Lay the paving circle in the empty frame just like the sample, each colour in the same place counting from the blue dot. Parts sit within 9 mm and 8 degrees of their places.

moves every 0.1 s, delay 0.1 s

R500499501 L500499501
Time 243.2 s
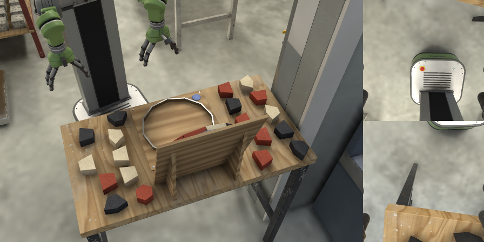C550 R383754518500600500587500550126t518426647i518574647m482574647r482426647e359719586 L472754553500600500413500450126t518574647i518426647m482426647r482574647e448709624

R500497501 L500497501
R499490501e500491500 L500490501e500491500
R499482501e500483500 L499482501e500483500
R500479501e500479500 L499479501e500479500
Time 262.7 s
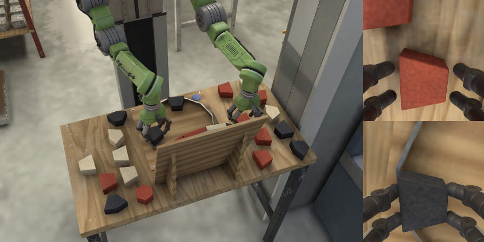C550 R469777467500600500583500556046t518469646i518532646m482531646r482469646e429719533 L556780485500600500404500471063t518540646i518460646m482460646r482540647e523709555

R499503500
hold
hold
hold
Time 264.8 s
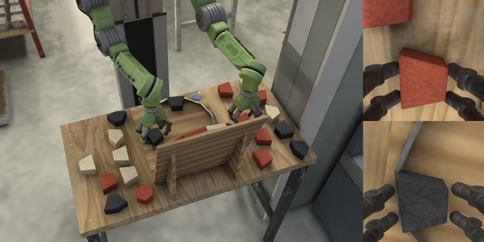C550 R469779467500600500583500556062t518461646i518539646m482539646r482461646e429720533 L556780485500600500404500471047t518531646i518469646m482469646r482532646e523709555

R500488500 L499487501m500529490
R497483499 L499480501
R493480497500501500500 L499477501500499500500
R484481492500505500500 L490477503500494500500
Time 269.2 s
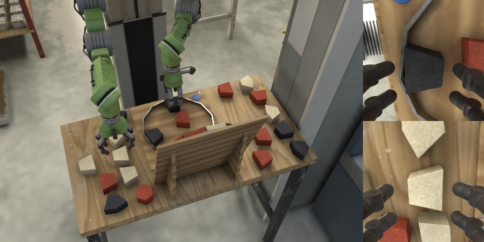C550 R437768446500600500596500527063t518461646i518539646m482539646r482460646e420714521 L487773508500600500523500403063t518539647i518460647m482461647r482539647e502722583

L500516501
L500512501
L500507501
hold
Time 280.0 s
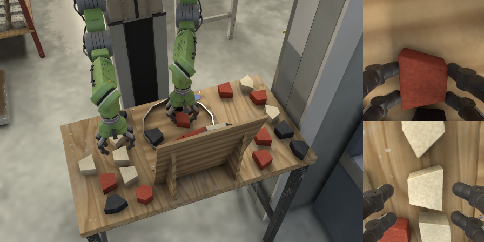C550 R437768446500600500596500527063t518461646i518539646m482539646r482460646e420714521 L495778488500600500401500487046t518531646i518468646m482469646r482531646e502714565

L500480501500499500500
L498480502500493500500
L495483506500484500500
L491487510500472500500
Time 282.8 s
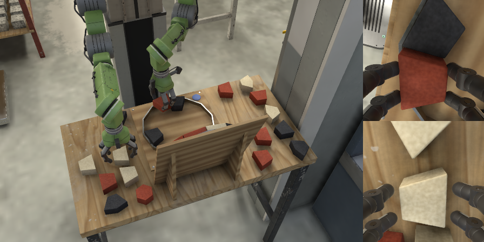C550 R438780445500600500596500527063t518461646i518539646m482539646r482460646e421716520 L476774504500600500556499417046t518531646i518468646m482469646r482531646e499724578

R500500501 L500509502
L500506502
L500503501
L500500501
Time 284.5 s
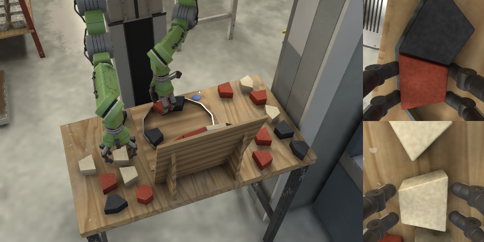C550 R438780445500600500596500527055t518465646i518536646m482536646r482464646e421716520 L476779504500600499556499417049t518533646i518468646m482468646r482533646e499724578

Rt500505500i500495500m500495500r500505500 Lt500501500i500498500m500498500r500501500
Rt500505500i500495500m500495500r500505500 Lt500502500i500498500m500498500r500501500
Rt500499500i500500501m500500501r500501500 Lt500505500i500495500m500494500r500505500
Rt500507499i500489498m500489498r500511498 Lt500506500i500494500m500494500r500506500
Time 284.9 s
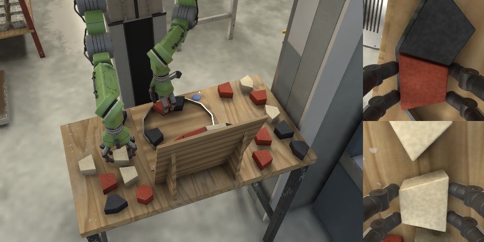C550 R438780445500600500596500527050t518467647i518534647m482533647r482467647e421716520 L476779504500600500556499417054t518535646i518465646m482465646r482535646e499724578

Rt500516496i500477494m500477494r500522494
Rt500523493i500469489m500469489r500531490
R500497501i500470490 L500498501i500499500
R500491502t500521494 L500492501
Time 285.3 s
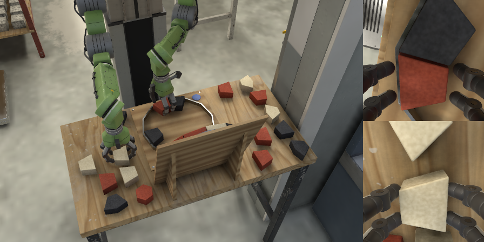C550 R438780445500600500596500527047t518469646i518532646m482531646r482469646e421716520 L476779504500600500556499417063t518540646i518460646m482460646r482540646e499724578

R501483501 L501486502
R501478501 L505482503500498500500
R504476502500502500500 L512480506500494500500
R513478505500507500500 L528482511500486500500
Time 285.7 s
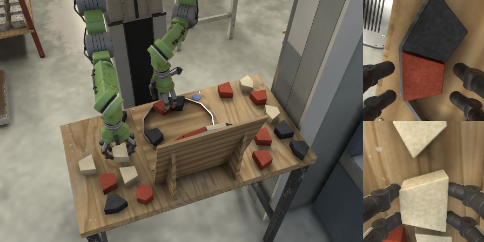C550 R439773445500600500597500525047t518469646i518532646m482531646r482469646e421715520 L478772505500600499559499419063t518540646i518460646m482460646r482540646e499723579

R526482507500513500500 L543487517500478500500
R541487510500520500500 L554493522500473500500
R553489512500527500500 L560496524500470500500
R558493514500530500500 L563498525501468500500
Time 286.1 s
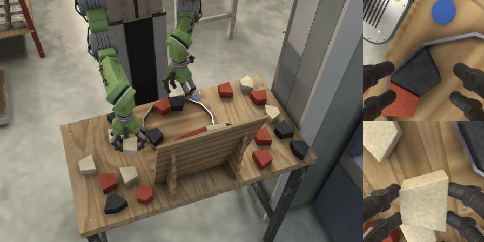C550 R455767449500600500600500498047t518469646i518532646m482531646r482469646e427714520 L499768513500600499584500446063t518540646i518460646m482460646r482540646e504723589

R558495514500530500500 L562500525501468500500
R558497514500531500500 L562500524501468499500
R558498514500531499500 L561500524501468499500
R558499514500531499500 L557500523501470499500
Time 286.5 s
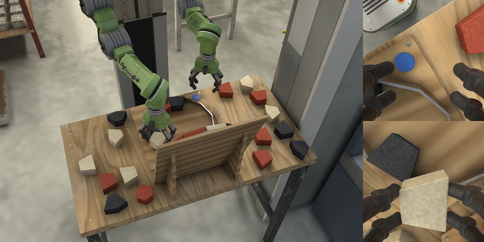C550 R480766454499600500589501454047t518469646i518532646m482531646r482469646e439711519 L526768523499600500599501490063t518540646i518460646m482460646r482540646e504724595

R556500514500530499500 L550500521501474499500
R553500513500528499500 L535499514501482498500
R547501512500525499500 L519500508500490498500
R532500508500518499500 L507500504500496499500
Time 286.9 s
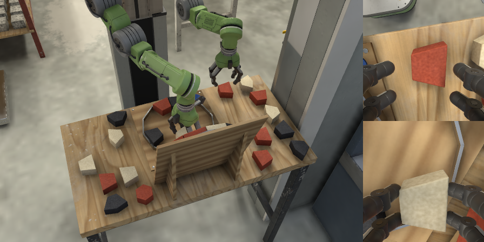C550 R503767459499600500563501423046t518469646i518532646m482531646r482469646e452705517 L541768529499600500598501517063t518540646i518460646m482460646r482540646e504724594

R516499504499510499500
R504499502
hold
R498499501500500499500
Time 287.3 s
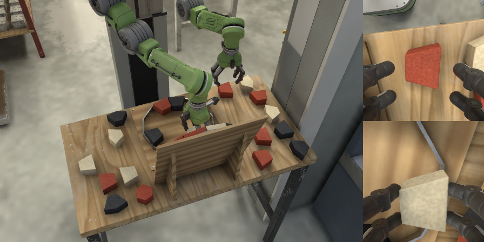C550 R507767460499600500556500417046t518469646i518532646m482531646r482469646e454703517 L542768529500600500598500518063t518540646i518460646m482460646r482540646e504724594

hold
hold
hold
R498498500 L499499500
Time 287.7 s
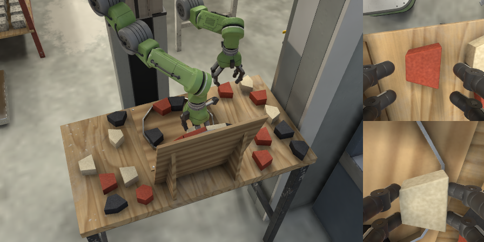C550 R508767460500600500556500417046t518469646i518532646m482531646r482469646e454703517 L542768529500600500598500518063t518540646i518460646m482460646r482540646e504724594

R497498500 L498499500
hold
hold
hold
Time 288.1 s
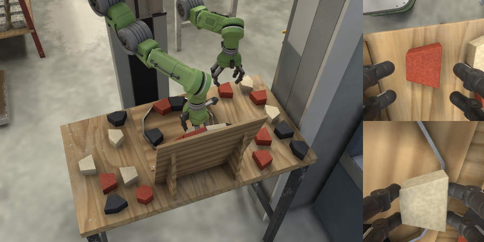C550 R507767460500600500556500417046t518469646i518532646m482531646r482469646e454703517 L542768529500600500598500518063t518540646i518460646m482460646r482540646e504724594

R499500501 L499505501
R498501501 L499512500
R498503501500499500500 L499517500
R498505500 L499518500
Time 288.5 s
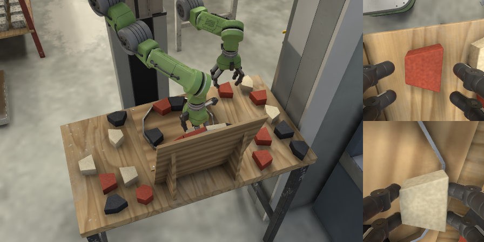C550 R507769460500600500556500417046t518469646i518532646m482531646r482469646e454704517 L542772529500600500598500518063t518540646i518460646m482460646r482540646e504725595

R498508501 L499518501
R498510501 L499516501
R499512501 L499511501
R499513501 L499506501
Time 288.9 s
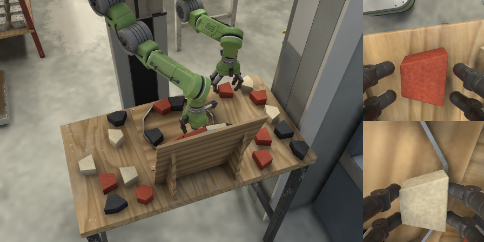C550 R507774460500600500557500418046t518469646i518532646m482531646r482469646e454704516 L542779529500600500598500518063t518540646i518460646m482460646r482540646e504727595

R499511500 L499503501
R499509500
R500505500
R499503501
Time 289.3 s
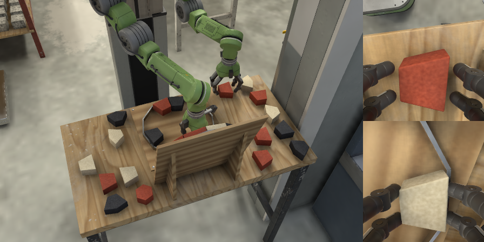C550 R507778460500600500557500418046t518469646i518532646m482531646r482469646e455703516 L542780529500600500598500518063t518540646i518460646m482460646r482540646e503727596

hold
hold
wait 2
R499499500t500510498i500484497m500484497r500515497 Lt500495500i500505500m500505500r500495500
Rt500501500i500499500m500499500r500501500
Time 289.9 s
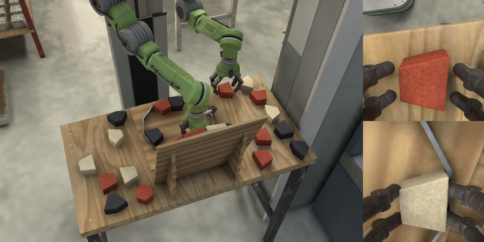C550 R507779460500600500557500418047t518469646i518532646m482531646r482469646e455703515 L542780529500600500598500518062t518539647i518461646m482461646r482539646e503727596

R499499501t500499500i500501500m500501500r500499500 Lt500495500i500505500
Rt500499500i500501500m500501500r500499500 Lt500495500i500505500m500505500r500495500
Rt500498500i500502500m500501500r500499500 Lt500495500i500505500m500505500r500495500
Rt500498500i500502500m500502500r500498500 Lt500495500i500505500
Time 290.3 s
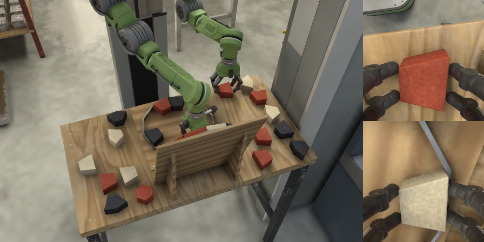C550 R507779460500600500557500418052t518466647i518534647m482534647r482466646e455703515 L542780529500600500598500518050t518533647i518466646m482466646r482533646e503727596

Rt500493500i500506500m500507500r500493500 Lt500499500i500501500m500501500r500499500
Rt500494500m500506500r500494500 Lt500492498i500512498m500512498r500488498
Rt500496500 Lt500484496i500524494m500524494r500477494
Lt500478493i500532490m500531490r500470490
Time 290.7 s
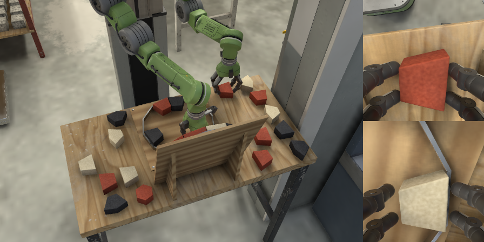C550 R507779460500600500557500418063t518460647i518539647m482539647r482461646e455703515 L542780529500600500598500518048t518532646i518468647m482468646r482532646e503727596

R499495501 L499495500i500530490
R499489501 L499488501
R496483501500499500500 L499481500
R491480500500497500500 L498478500
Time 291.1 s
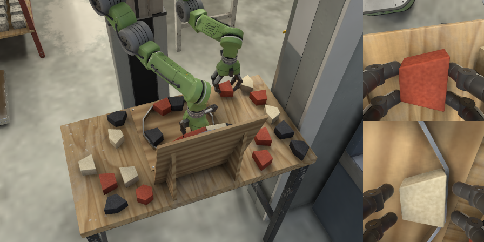C550 R507775460500600500557500418063t518460647i518540647m482540647r482460646e454704516 L542776529500600500598500518046t518531646i518468646m482469646r482531646e504726595

R478481496500492500500 L494477495500498500500
R460484490500486500500 L487479487500495500500
R446490487500480500500 L478483476500491500500
R437494484501476500500 L469488466500487500500
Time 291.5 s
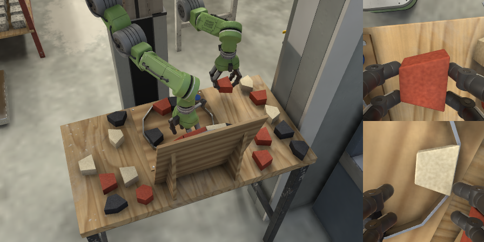C550 R492768456501600499572499430063t518460647i518540647m482540647r482460646e445709518 L537768524500600500597500525046t518531646i518468646m482469646r482531646e505725591

R433498483501474501500 L464492460500485500500
R432499483500474501500 L462496459500485500500
R433500483500474501500 L463499460500485500500
R433499483500473501500 L466501463499486500500
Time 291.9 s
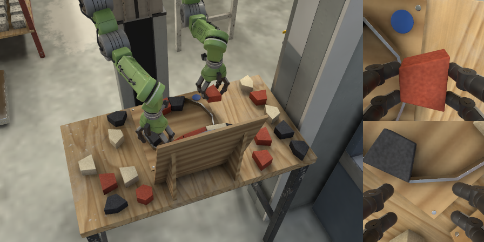C550 R464768449501600500592499462063t518460647i518540647m482540647r482460646e431714519 L522767506501600501589499546046t518531646i518468646m482469646r482531646e507725579

R433499484500473501500 L474501472499489501500
R433499484500474501500 L484500483499493501500
R434499484500474501500 L493500493
R435499484500474501500 L498499499499499500500
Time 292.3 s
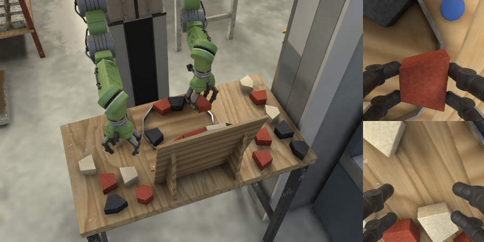C550 R436768441501600500600499500063t518460647i518540647m482540647r482460646e420714517 L514768497500600501583500556046t518531646i518468646m482469646r482531646e506724572

R437499485500475501500
R442499486500477501500
R454499489499482501500
R472499494499489500500
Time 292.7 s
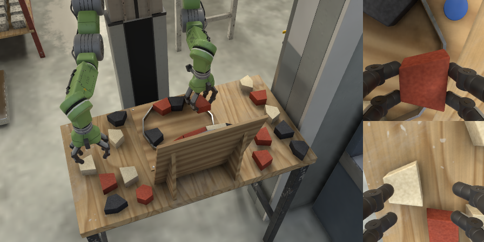C550 R412768435500600500595499532063t518460647i518540647m482540647r482460646e411711512 L514768497500600500583500556046t518531646i518468646m482469646r482531646e506725572

R488499498500494500500
R497499501500498501500
hold
hold
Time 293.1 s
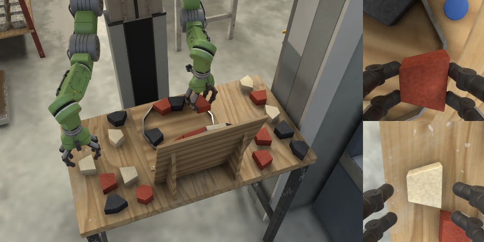C550 R409768434500600500593500536063t518460647i518540647m482540647r482460646e410710512 L514768497500600500583500556046t518531646i518468646m482469646r482531646e506725572

R500499501
R500499501
hold
hold
R501499502
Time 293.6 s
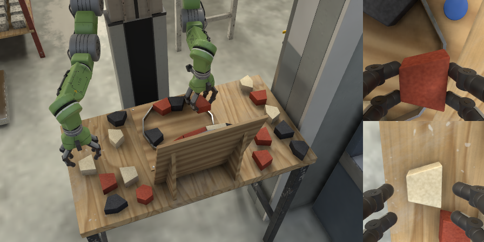C550 R409768434500600500593500536063t518460647i518540647m482540647r482460646e410710512 L514768497500600500583500556046t518531646i518468646m482469646r482531646e506725572

hold
hold
hold
R501505501 L500500501
R500511501 L500501500
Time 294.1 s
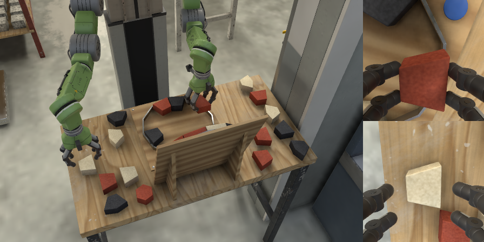C550 R409768434500600500593500536063t518460647i518540647m482540647r482460646e410710512 L514768497500600500583500556046t518531646i518468646m482469646r482531646e506725572

R500516502 L500503500
R500518501 L501505501
R501518501 L501508502
R501516502 L500510502
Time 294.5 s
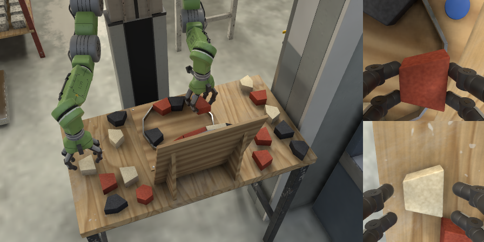C550 R409775434500600501593500536063t518460647i518540647m482540647r482460646e410712512 L514770497500600500583500556046t518531646i518468646m482469646r482531646e506725572

R500511502 L500512501
R500506501 L500514501
R500502501 L501512501
L501510502
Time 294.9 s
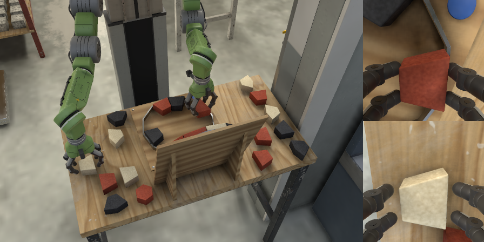C550 R409780434500600500593500536063t518460647i518540647m482540647r482460646e410712512 L514776497500600500583500556046t518531646i518468646m482469646r482531646e506727573

L501506502
L501503502
hold
hold
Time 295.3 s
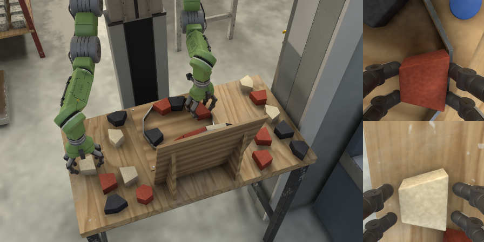C550 R409780434500600500593500536063t518460647i518540647m482540647r482460646e410712512 L514779497500600500583500556046t518531646i518468646m482469646r482531646e506727574

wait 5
Rt500505500i500495500m500495500r500505500 L500500502t500490497i500516496m500516496r500485496
Lt500501500i500501500m500501500r500499500
Rt500505500i500495500m500495500r500505500 Li500499500m500499500r500501500
Rt500505500i500495500m500495500r500505500 Lt500501500i500498500m500498500r500501500
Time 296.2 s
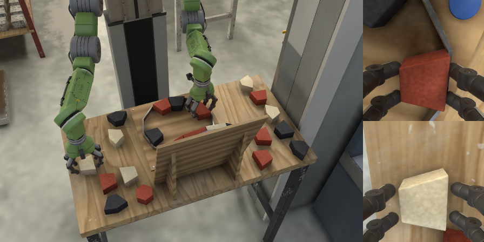C550 R409780435500600500593500536056t518464647i518536647m482536647r482464646e410712512 L514779498500600500583500556049t518533646i518468647m482468646r482533646e506727574

Rt500505500i500495500m500495500r500505500 Lt500501500i500498500m500498500r500501500
Rt500505500i500495500m500495500r500505500 Lt500502500i500497500m500498500r500502500
Rt500501500i500498500m500498500r500501500 Lt500508500i500492500m500492500r500508500
Rt500509498i500487497m500487497r500512497 Lt500509500i500491500m500491500r500509500
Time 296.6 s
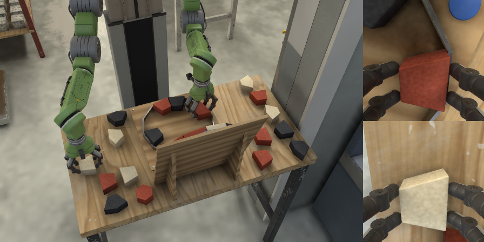C550 R409780434500600500593500536050t518468647i518533647m482533647r482467647e410712512 L514779498500600500583500556054t518535646i518465647m482465646r482535646e506727574

Rt500517495i500475493m500476493r500524493
Rt500522493i500468489m500469489r500531490
Rm500470490
Ri500470490
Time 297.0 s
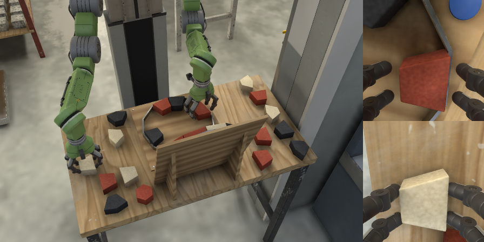C550 R409780434500600500593500536046t518469646i518532646m482532646r482469646e410712512 L514779498500600500583500556070t518543646i518457647m482457646r482543646e506727574

R500494501 L501496501
R500487501 L501489501
R501480501 L503483502500499500500
R501476502 L507479503500496500500
R507477507500498500500 L518481507500490500500
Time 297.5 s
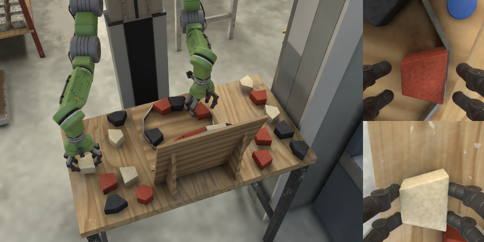C550 R409775434500600500593500536047t518469646i518532646m482532646r482469646e410712512 L515774498500600500582500557070t518543646i518457646m482457646r482543646e506726573

R517480514500496500500 L534484512500482500500
R530486524500493500500 L548490517500475500500
R543490533500491500500 L557494519500470500500
R550493539500489500500 L560497520500468500500
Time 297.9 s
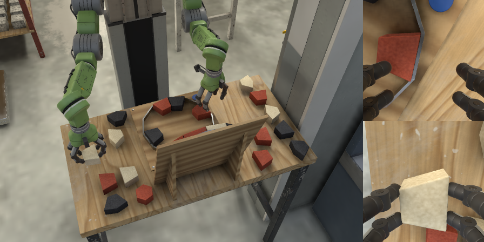C550 R418768441500600500590500543047t518469646i518532646m482532646r482469646e414715520 L530768503500600500562500578070t518543646i518457646m482457646r482543646e510726575

R553495541500488500500 L560498520500468500500
R552496541501488500500 L559499520500468500500
R552498541501488500500 L559500520500468499500
R552498541501488500500 L557499518501470499500
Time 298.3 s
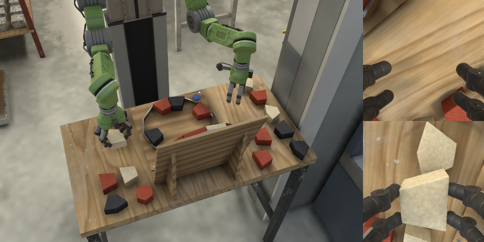C550 R440766458500600499582501558047t518469646i518532646m482532646r482469646e420719533 L556768511499600499519501598070t518543646i518457646m482457646r482543646e518725574

R552498541501488499500 L553499517501472499500
R552499541501488499500 L541499514500478499500
R552499541500488499500 L524499509500486499500
R552499541500488500500 L511498504500494499500
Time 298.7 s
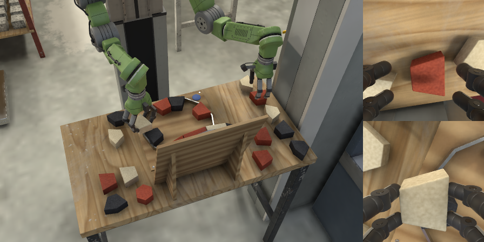C550 R462766475499600500570501571047t518469646i518532646m482532646r482469646e424720541 L576768517499600500483500599070t518543646i518457646m482457646r482543646e526724572

R551500541501488500500 L502498502500498499500
R551501541501488499500 L499499501
R551501541501488499500
R549501539500489499500
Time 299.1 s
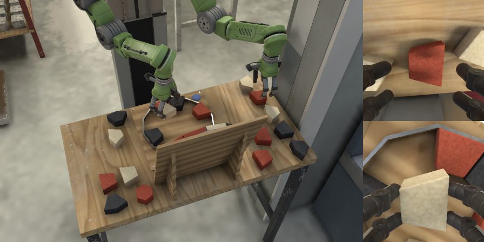C550 R485767492499600500557501582047t518469646i518532646m482532646r482469646e431720545 L578768518500600500479500598070t518543646i518457646m482457646r482543646e526723572

R546501536500489499500
R536501529501491499500
R522499518501495499500
R509499508500498499500
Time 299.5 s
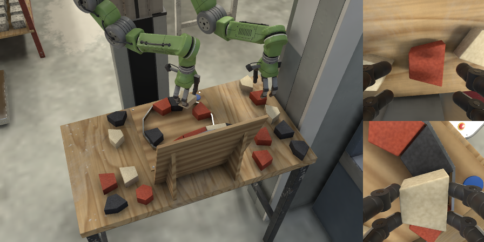C550 R502767506499600500544501590047t518469646i518532646m482532646r482469646e438719546 L578768518500600500479500598070t518543646i518457646m482457646r482543646e526723572

hold
hold
R499499500
hold
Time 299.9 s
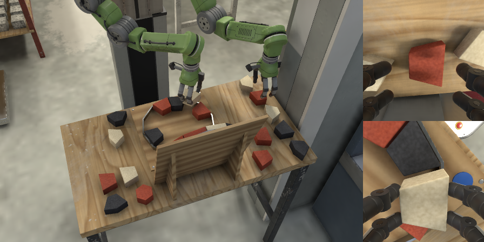C550 R503767507500600500544501590047t518469646i518532646m482532646r482469646e438719546 L578768517500600500479500598070t518543646i518457646m482457646r482543646e526724572

hold
hold
R498499501 L498498500
hold
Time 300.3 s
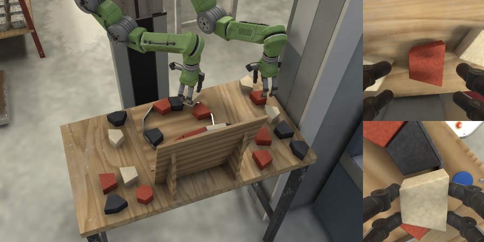C550 R504768507500600500544500590047t518469646i518532646m482532646r482469646e438719546 L578768517500600500479500598070t518543646i518457646m482457646r482543646e526723572

hold
hold
hold
R499500500 L499505500
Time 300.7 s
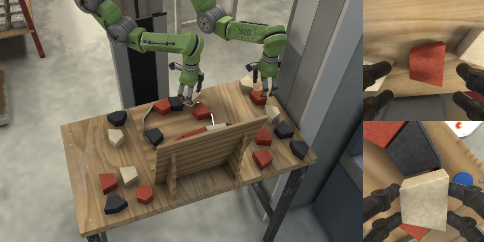C550 R504768507500600500544500590047t518469646i518532646m482532646r482469646e438719546 L578768517500600500479500598070t518543646i518457646m482457646r482543646e526723572

R499501499 L499512500
R499503499 L498517500
R498505500 L498519500
R498508501 L498518500
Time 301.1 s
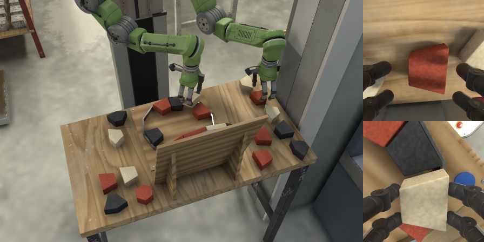C550 R504770506500600500544500590047t518469646i518532646m482532646r482469646e438720546 L578775517500600500479500598070t518543646i518457646m482457646r482543646e525725572

R499510501 L498515501
R499513501 L499510501
R499513501 L499506501
R499512501 L499503501500499500500
